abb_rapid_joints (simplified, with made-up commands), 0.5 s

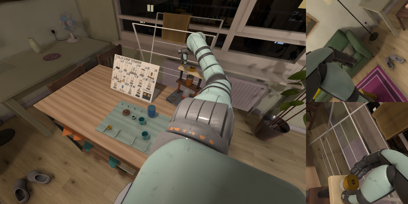R joints -15 68 50 61 72 -83 33, 192 -838 284, -1 0 -100, 50 -87 -1, 31, tips 12 17 105, 20 61 105, 5 61 105. L joints 81 86 -47 106 118 -103 73, 460 318 527, 0 0 -100, -100 0 0, 81, tips 13 10 103, 18 -89 104, 3 -90 105. Torso joints 425. Base. Head -63 46. Camera 29 -73 699, 31 -62 -72, -89 -46 0
T_ROB_R: MoveAbsJ [-15.3,68.0,49.7,61.0,72.0,-83.3,33.3], v10, fine, tool0;
T_ROB_R: g_MoveTo 31.3;
T_ROB_R: Set_thumb [12.4,17.1,104.5];
T_ROB_R: Set_index [20.3,60.7,105.3];
T_ROB_R: Set_middle [5.4,61.4,105.0];
T_ROB_L: MoveAbsJ [81.1,86.1,-46.7,106.1,118.3,-102.9,73.2], v10, fine, tool0;
T_ROB_L: g_MoveTo 80.6;
T_ROB_L: Set_thumb [12.7,10.3,103.3];
T_ROB_L: Set_index [17.8,-89.0,104.3];
T_ROB_L: Set_middle [3.4,-89.5,105.2];
Set_torso [424.7];
Set_base [0.0,0.0,0.0];
Set_head [-62.9,45.8];

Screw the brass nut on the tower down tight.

T_ROB_R: MoveAbsJ [-8.1,72.1,53.7,42.4,91.1,-87.3,-11.5], v150, fine, tool0;
T_ROB_R: Set_thumb [12.7,17.1,104.5];
T_ROB_R: Set_index [20.3,60.1,105.3];
T_ROB_R: Set_middle [5.4,61.4,104.9];
T_ROB_L: MoveAbsJ [81.1,86.2,-46.6,106.1,118.4,-102.8,73.1], v10, fine, tool0;
Set_head [-62.8,45.8];
